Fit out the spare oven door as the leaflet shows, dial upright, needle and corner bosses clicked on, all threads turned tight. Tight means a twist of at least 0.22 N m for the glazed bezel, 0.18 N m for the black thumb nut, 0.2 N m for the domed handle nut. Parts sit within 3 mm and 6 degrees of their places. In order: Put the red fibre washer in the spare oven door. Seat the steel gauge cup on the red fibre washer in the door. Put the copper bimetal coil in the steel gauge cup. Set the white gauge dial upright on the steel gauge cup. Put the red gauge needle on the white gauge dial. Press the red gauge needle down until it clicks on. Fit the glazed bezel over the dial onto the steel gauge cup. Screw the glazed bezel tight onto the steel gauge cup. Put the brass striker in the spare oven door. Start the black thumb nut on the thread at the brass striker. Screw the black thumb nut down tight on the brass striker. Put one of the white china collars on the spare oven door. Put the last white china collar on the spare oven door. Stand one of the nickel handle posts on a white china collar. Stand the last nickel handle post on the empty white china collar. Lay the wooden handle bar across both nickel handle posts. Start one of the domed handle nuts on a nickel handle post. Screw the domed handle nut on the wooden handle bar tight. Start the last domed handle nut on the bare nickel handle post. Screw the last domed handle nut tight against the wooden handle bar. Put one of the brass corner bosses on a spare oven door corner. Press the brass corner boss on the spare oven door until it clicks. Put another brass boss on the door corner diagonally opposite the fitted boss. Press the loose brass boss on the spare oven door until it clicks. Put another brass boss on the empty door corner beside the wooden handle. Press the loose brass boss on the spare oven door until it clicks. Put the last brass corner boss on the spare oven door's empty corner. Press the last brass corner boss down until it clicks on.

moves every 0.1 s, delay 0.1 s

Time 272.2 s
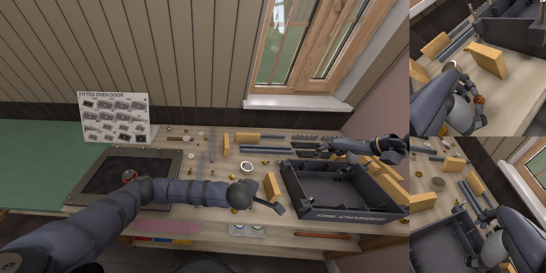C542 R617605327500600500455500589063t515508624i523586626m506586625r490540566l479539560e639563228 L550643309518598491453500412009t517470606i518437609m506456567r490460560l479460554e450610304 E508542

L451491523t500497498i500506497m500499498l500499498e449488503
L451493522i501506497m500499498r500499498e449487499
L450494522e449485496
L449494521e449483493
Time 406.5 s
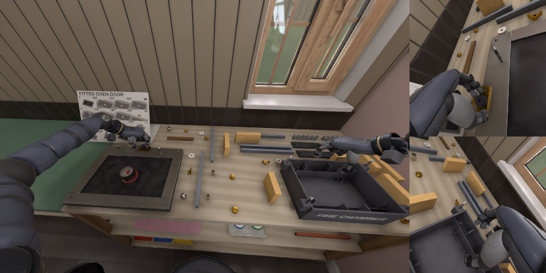C542 R617604327500600500455500589063t515508624i523586626m506586625r490540566l479539560e639563228 L416635380499600500419499441033t515477624i524429625m506429625r490459565l478460559e382573292 E508542

L501500500500466499500
L501501500500467499500
L501500500500467500500
L501499500500467500500
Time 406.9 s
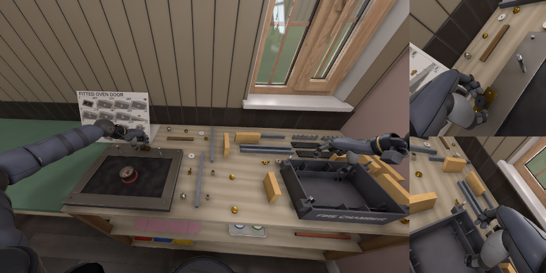C542 R617604327500600500455500589063t515508624i523586626m506586625r490540566l479539560e639563228 L417635380500600500459500409033t515477624i524429625m506429625r490460566l479461560e377569286 E508542

L501500500500464500500
L501500501500460500500
L500500502501457500500
L500500502501453500500
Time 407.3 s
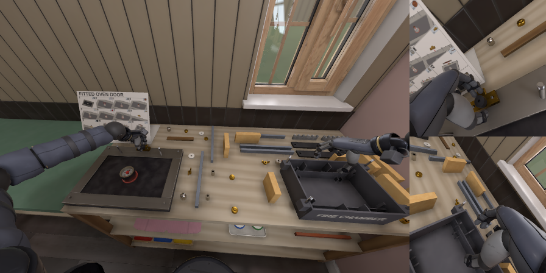C542 R617604327500600500455500589063t515508624i523586626m506586625r490540566l479539560e639563228 L417635380500600500510500401033t515477624i524429625m506429625r490460566l479461560e378570288 E508542

L501499501500449500500
L501500501499448500500
L500500501499448500500e535510533
L500500501499449500500
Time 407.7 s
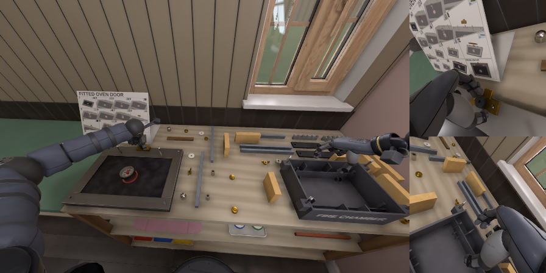C542 R617604327500600500455500589063t515508624i523586626m506586625r490540566l479539560e639563228 L417635380501600501573500432033t515477624i524429625m506429625r490460566l479461560e388575298 E508542

L500500501500455501500
L501501499499473501500
hold
hold
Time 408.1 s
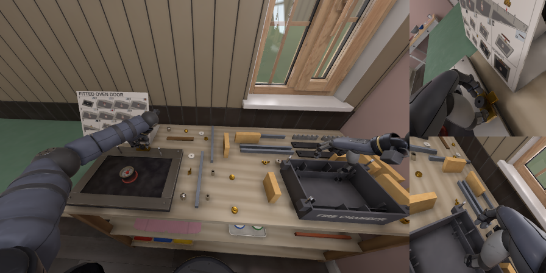C542 R617604327500600500455500589063t515508624i523586626m506586625r490540566l479539560e639563228 L417635381500600501599500486033t515477624i524429625m506429625r490460566l479461560e401578308 E508542

hold
hold
hold
L499500501
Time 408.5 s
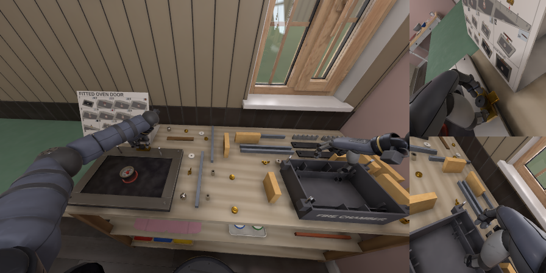C542 R617604327500600500455500589063t515508624i523586626m506586625r490540566l479539560e639563228 L418635380500600500599500486033t515477624i524429625m506429625r490460566l479461560e401579308 E508542

hold
hold
hold
Lt500496500i500504500m500504500
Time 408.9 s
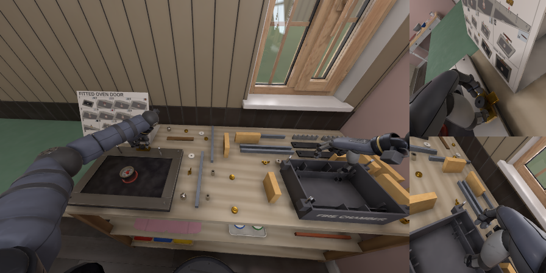C542 R617604327500600500455500589063t515508624i523586626m506586625r490540566l479539560e639563228 L417635381500600500599500486033t515477624i524429625m506429625r490460566l479461560e401578308 E508542

hold
Li500504500m500504500
Lt500497500i500504500m500504500
Li500504500m500504500
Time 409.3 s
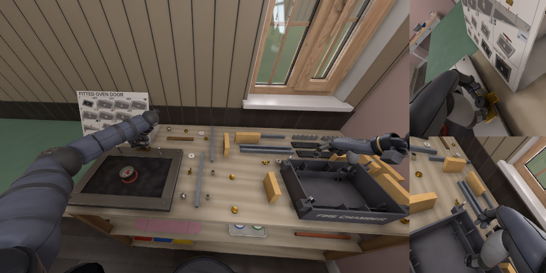C542 R617604327500600500455500589063t515508624i523586626m506586625r490540566l479539560e639563228 L417635381500600500599500486026t515474624i524433625m506433625r490460566l479461560e401578308 E508542

Lt500497500i500504500m500505500
Lt500497500i500504500m500499500
Lt500499500i499500500m500501499
Lt501486496i499506498m500508497r500499498l500499498
Lt502477492i498511496m499513495r500500497l501500497
L501500499500506500500t502477492i498512496m499513495r500500497l501500497
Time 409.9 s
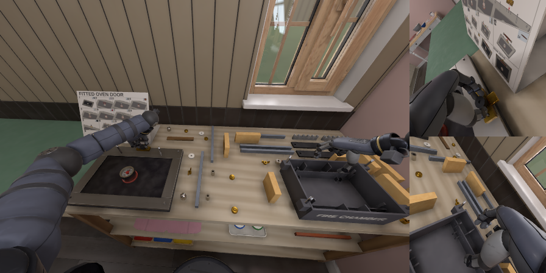C542 R617604327500600500455500589063t515508624i523586626m506586625r490540566l479539560e639563228 L417635381500600500599500486020t516470624i524436625m506436625r490460566l479461559e401578308 E508542

L500500499500526500500t502477492i498512496m499513495r500500497l501500497
L500500499500544500500i498513496m500514495r500500497e466490476
L500500498500551500500r500500497l500500498
L500500498500552499500t501473489i498514495m500515493r500500497l500500498
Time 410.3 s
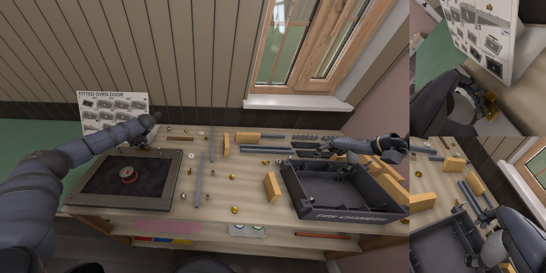C542 R617604327500600500455500589063t515508624i523586626m506586625r490540566l479539560e639563228 L417635381499600500589501454017t516469624i524438625m505437625r490460562l479461556e393577303 E508542

L500501498500552499500t501470486i498515494m500516492l500500498
L499500498500551500500t502468486i497516494m499517492r500499497l500499498
L499500498500548500500l500499498e481486478
L498500498500544500500t501469486
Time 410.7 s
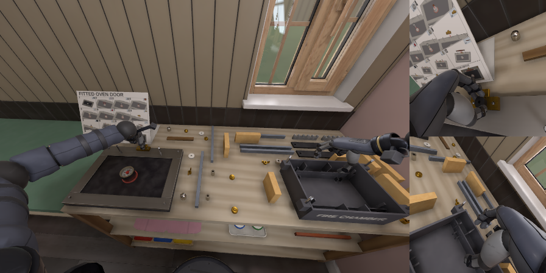C542 R617604327500600500455500589063t515508624i523586626m506586625r490540566l479539560e639563228 L417635380500600500532500405016t517468623i524438625m506437625r490460559l479460553e381572290 E508542

L497500499500539500500r500499499l500499499
L497500500500535500500m502519491
L497500500500533499500
L496500500500533499500t499471487r499499499l500499499
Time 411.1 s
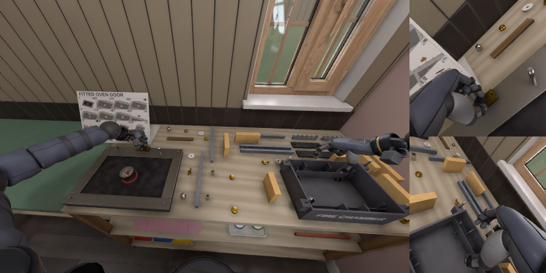C542 R617604327500600500455500589063t515508624i523586626m506586625r490540566l479539560e639563228 L417636380499600500473500404014t518467623i523439625m505436625r490459557l478459552e377569286 E508542

L497501501500533500500
L497500501500534500500
L497500501500537500500
L497501502500544500500
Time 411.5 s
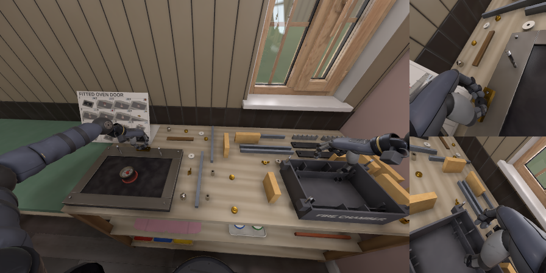C542 R617604327500600500455500589063t515508624i523586626m506586625r490540566l479539560e639563228 L417636380499600500436500423015t516468624i524439625m508436626r490458556l478458551e379571289 E508542

L497501502499547500500
L497501502499544500500
L498501503500540500500
L498500502500528500500
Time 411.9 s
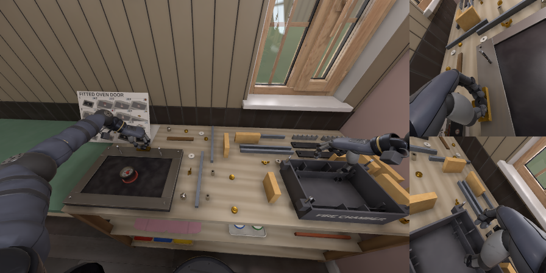C542 R617604327500600500455500589063t515508624i523586626m506586625r490540566l479539560e639563228 L416636380499600500401500484015t516468624i524439625m509436626r490458556l478458551e392576303 E508542

L499500502499513500500
hold
L499500501500500500500
hold
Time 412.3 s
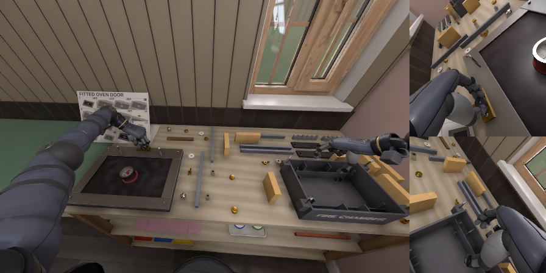C542 R617604327500600500455500589063t515508624i523586626m506586625r490540566l479539560e639563228 L416635380500600500400500510015t516468624i524439625m509436626r490458556l478458551e403575311 E508542

hold
L500500500500500500500
hold
hold
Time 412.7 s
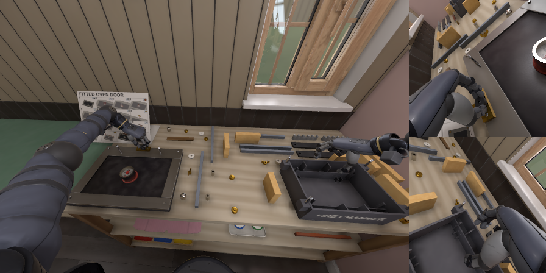C542 R617604327500600500455500589063t515508624i523586626m506586625r490540566l479539560e639563228 L416635380500600501400500510015t516468624i524439625m509436626r490458556l478458551e402575310 E508542

L500500501
Lt502470486i498514495m496520490r500499500
L500500500500500500500
hold
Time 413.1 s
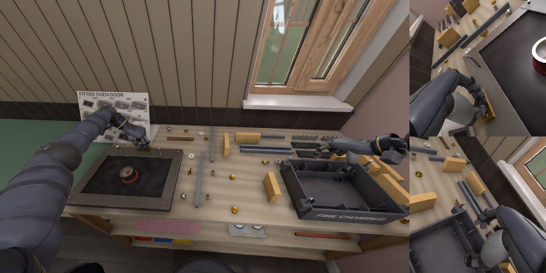C542 R617604327500600500455500589063t515508624i523586626m506586625r490540566l479539560e639563228 L416635380500600501400500510015t515468624i524439625m507436626r490458556l478458551e402575310 E508542

hold
hold
Lt501481493i498507497m502514494
Lt500495499i500502500m501503499
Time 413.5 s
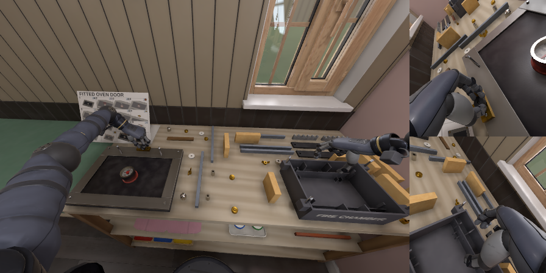C542 R617604327500600500455500589063t515508624i523586626m506586625r490540566l479539560e639563228 L416636380500600501401500510013t516466623i524442624m503436625r490457556l478458551e401575310 E508542

Lt500501500i500499500m500499500
Lt499502500i500498500m499498500
Lt499503500i500497500m499497500
Lt499505500i500494500m499495500r500500501l500500501
Lt499508500i500490500m501494500r500502503l500502504
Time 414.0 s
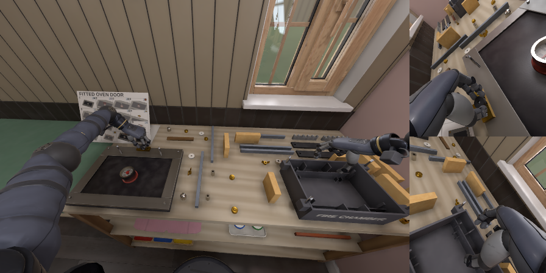C542 R617604327500600500455500589063t515508624i523586626m506586625r490540566l479539560e639563228 L416636380500600501401500510019t516470624i525439625m503434626r490457556l478458551e402575310 E508542

Li499491500m503497499r500502506l500501503
Lt499503501i499495501m503499500r500500505l500501504
Li499499501r500500503l501500502
L500500500500494500500r500500502
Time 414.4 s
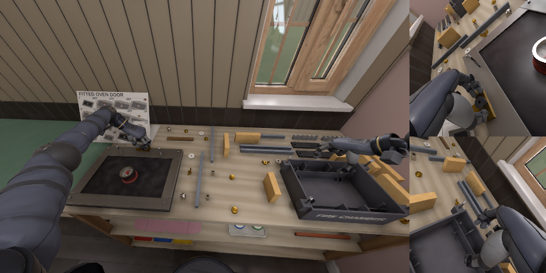C542 R617604327500600500455500589063t515508624i523586626m506586625r490540566l479539560e639563228 L416635380500600501400500510034t515477624i524428625m505429625r490459561l478459554e402575310 E508542

L499501501499477500500r500500502l500500502
L498500501500461500500r500500502l500500502
L499499499500453500500r500500502
L501499498501452499500l500500501e461491460
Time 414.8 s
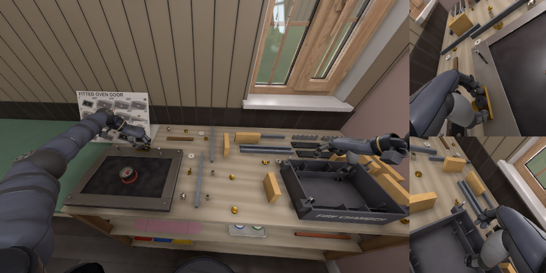C542 R617604327500600500455500589063t515508624i523586626m506586625r490540566l479539560e639563228 L416636380499600500401499488033t515477625i524429626m506429626r490459564l478460557e391576301 E508542

L502499499501456499500r500501501
L502499500501461499500r500501501l501500501
L502500500501464499500
L501500500500465499500l501501501
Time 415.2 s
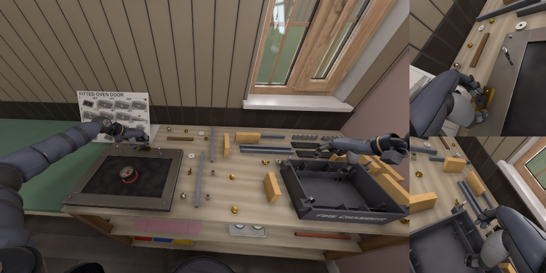C542 R617604327500600500455500589063t515508624i523586626m506586625r490540566l479539560e639563228 L416636380499600500434500425033t515477625i524429626m506429626r490460566l478460558e379572288 E508542

L501500500500466500500
L501500500500466500500
L501500500500464500500
L500500501500462500500l500500501
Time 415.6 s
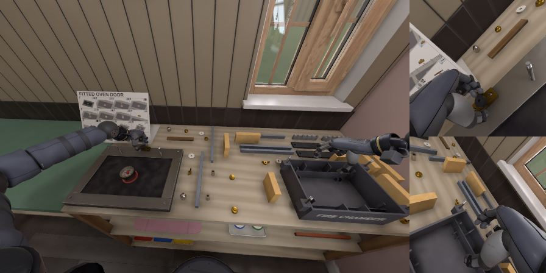C542 R617604327500600500455500589063t515508624i523586626m506586625r490540566l479539560e639563228 L417636380500600500479500402033t515477625i524429626m506429626r490460566l479461559e377570286 E508542

L500499502501458500500
L501499502501454500500
L501500501500451500500
L501500501500449500500
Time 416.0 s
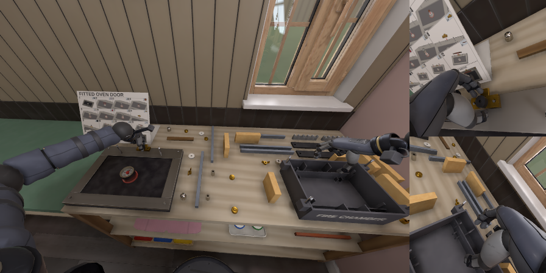C542 R617604327500600500455500589063t515508624i523586626m506586625r490540566l479539560e639563228 L417636380500600500539500408033t515477625i524429626m506429626r490460566l479461560e381574291 E508542

L500500501500449500500
L500500501499450500500e537510532
L501500500499463500500
L501500500499482501500
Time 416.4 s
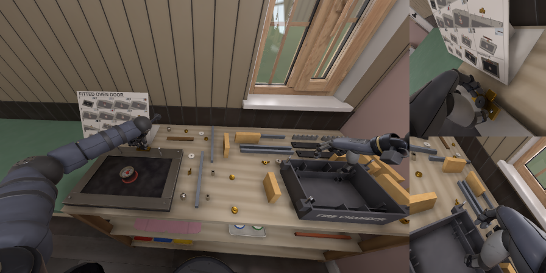C542 R617604327500600500455500589063t515508624i523586626m506586625r490540566l479539560e639563228 L417635380500600501591500458033t515477625i524429626m506429626r490460566l479461560e394579302 E508542

hold
hold
Lt500498500i500502500m501502500
Lt500494500i500506500m501506500
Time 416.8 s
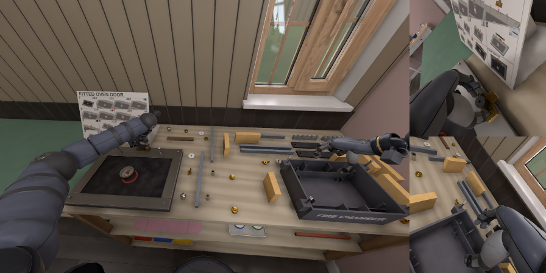C542 R617604327500600500455500589063t515508624i523586626m506586625r490540566l479539560e639563228 L417635380499600500596501473033t515477625i524429626m506429626r490460566l479461560e398580306 E508542

Li500506500
Lt500494500i500507500m500506500
Lt500495500i500507500m500506500
Lt500495499i500502499m500501499
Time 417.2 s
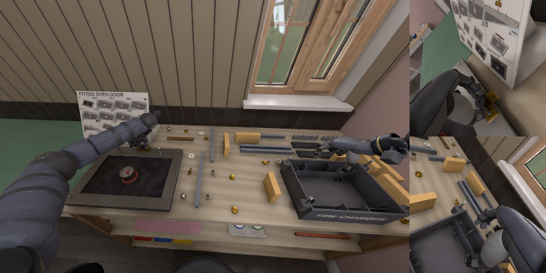C542 R617604327500600500455500589063t515508624i523586626m506586625r490540566l479539560e639563228 L417635380499600500596501473022t515471625i524435626m507434626r490460566l479461560e398580305 E508542

Lt501491497i499506498m499505498l500500499
Lt502478492i498512496m499511495r500500497l500500497
Lt504467485i497519493m499517492l501500497
L500499500500514499500t505466484i496519492m499517491r500500497
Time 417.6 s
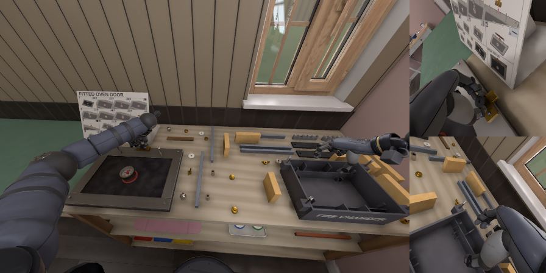C542 R617604327500600500455500589063t515508624i523586626m506586625r490540566l479539560e639563228 L417636380499600500596501473017t515468624i525437626m506436625r490460564l478461558e398580305 E508542

L500499500500537499500t505466484i496519492m499518491r500500497l501499498
L499499499500551500500i496518493m500518492l501500498e463487470
L499499498500555500500r500500497l500500498
L499499499500556500500r500500497l500500498
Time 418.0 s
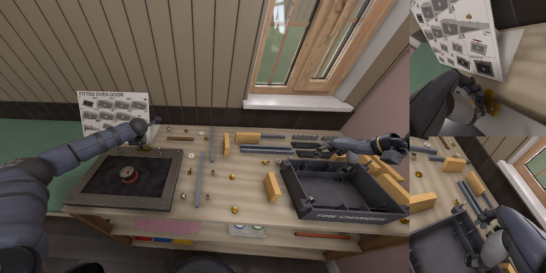C542 R617604327500600500455500589063t515508624i523586626m506586625r490540566l479539560e639563228 L417636380500600500568500426016t516468624i524438625m506437625r490460561l479460555e389578298 E508542

L500500499500556499500e474484471
L500500499500551499500i497519493r500499497l500499498
L499500499500542499500
L499500499500536499500
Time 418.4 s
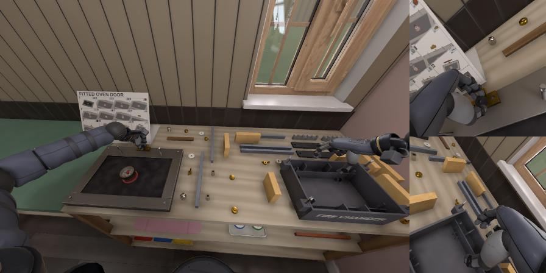C542 R617604327500600500455500589063t515508624i523586626m506586625r490540566l479539560e639563228 L417636380499600500497500400016t516468624i525438626m506436625r490460558l478459553e378572287 E508542

L500500499500533500500t502467484r500499499l500499498e499495500
L500500499500533500500
L499500500500534500500
L499499500499535500500r499498499
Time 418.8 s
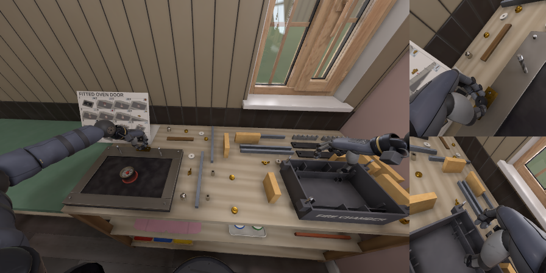C542 R617604327500600500455500589063t515508624i523586626m506586625r490540566l479539560e639563228 L417636380500600500450500414015t515467624i525438625m507436626r490459556l478458551e377570286 E508542

L499499500500539500500
L499499500500543500500e523519524
L499499500500544500500
L499500500500543501500
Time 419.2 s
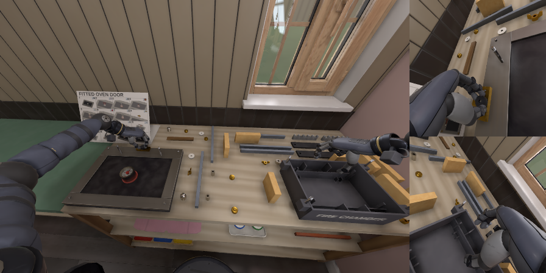C542 R617604327500600500455500589063t515508624i523586626m506586625r490540566l479539560e639563228 L416636380500600501410500456015t515467624i526438626m507436626r490457556l478458551e384575293 E508542

L499500501500541501500
L500499500499528501500
L500499500499512501500
hold
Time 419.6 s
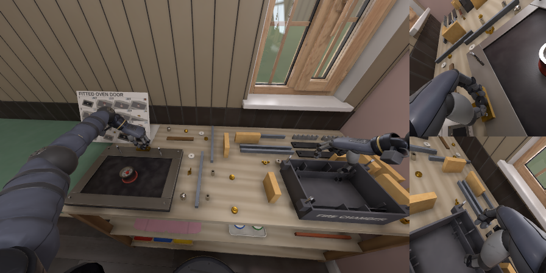C542 R617604327500600500455500589063t515508624i523586626m506586625r490540566l479539560e639563227 L416636380500600500400500503015t515468624i525438626m507436626r490457556l478458551e399577307 E508542

L499499499
Lt504471488i496516494m499516493
Lt502488496i498507498m500507497
Lt500501500i500499500m500499500
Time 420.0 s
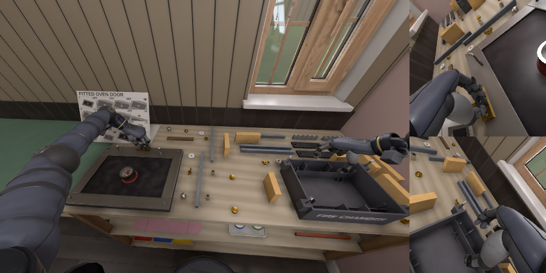C542 R617604327500600500455500589063t515508624i523586626m506586625r490540566l479539560e639563228 L416636380500600500400500504016t515468624i525438626m507436626r490457556l478458551e401576308 E508542

Lt500502500i500498500m500498500
Lt500502500i500497500m500497500
Lt500503500i500497500m500497500
Lt500507500i499492499m500493499r500502504l500501503
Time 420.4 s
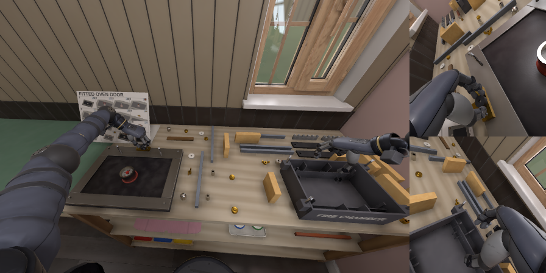C542 R617604327500600500455500589063t515508624i523586626m506586625r490540566l479539560e639563228 L416635380500600500400500503022t514470624i526435626m507433626r490457556l478458551e401576308 E508542

Lr500501504
Li498496500m500498500r500502507l501502506
Lt501502500i499500500m500501500l501501503
L500500500500499500500r500500503
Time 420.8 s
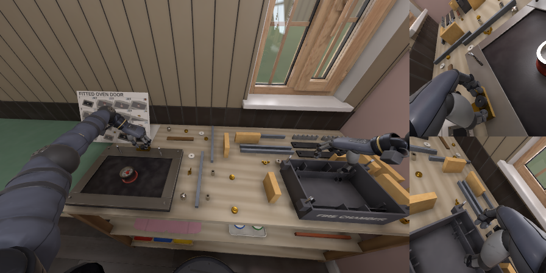C542 R617604327500600500455500589063t515508624i523586626m506586625r490540566l479539560e639563228 L416635380500600500400500503034t514477624i524428625m507428625r490459562l478460555e401576308 E508542

L500500500500486500500r500500502l500500502
L500500499500470500500r500500502
L499500498501460500500e457500460
L500499498501454500500r500500502l500500502
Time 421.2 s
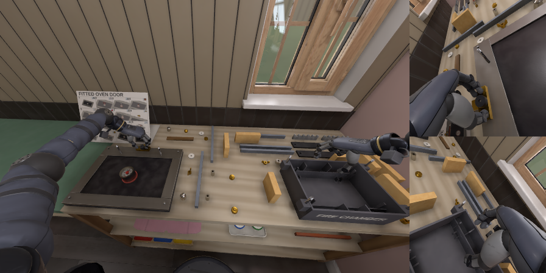C542 R617604327500600500455500589063t515508624i523586626m506586625r490540566l479539560e639563228 L416636380499600500403499475034t515477624i524429625m507429625r490459565l478460558e393578302 E508542

L502499499501454499500
L503499499501459499500l501500501
L502500500501463499500
L501500500501465499500
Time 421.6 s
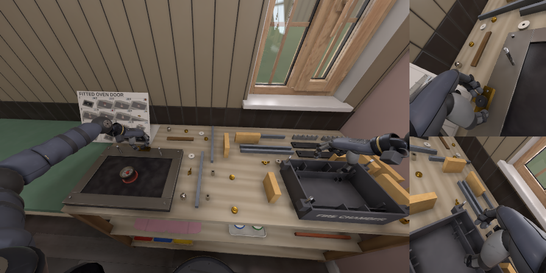C542 R617604327500600500455500589063t515508624i523586626m506586625r490540566l479539560e639563228 L416636380499600500437499423034t515477624i524429625m507429625r490459566l479460559e380575288 E508542

L501500500500465499500
L501500500500466499500
L501500500500464500500
L500500500500460500500
